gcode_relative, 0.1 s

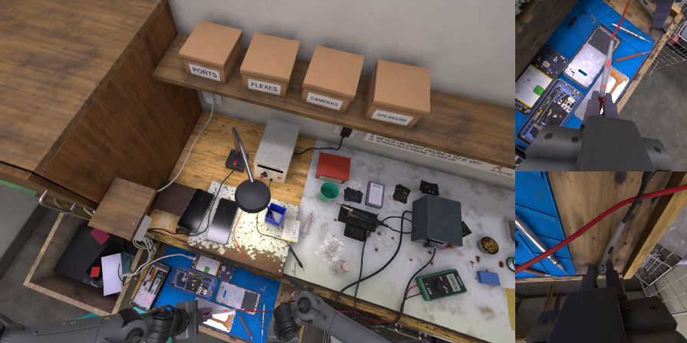R 22 -66 737, -43 7 -90, -16 -99 0, 20. L 139 173 797, 0 -45 -89, -100 -4 2, 11. Base. Head -6 66. Camera 219 -6 1749, 41 -4 -91, -10 -99 0

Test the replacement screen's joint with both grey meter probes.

T2 G91 G1 X0.0 Y0.0 Z0.0 A0.0 B0.0 C0.0 S0.2
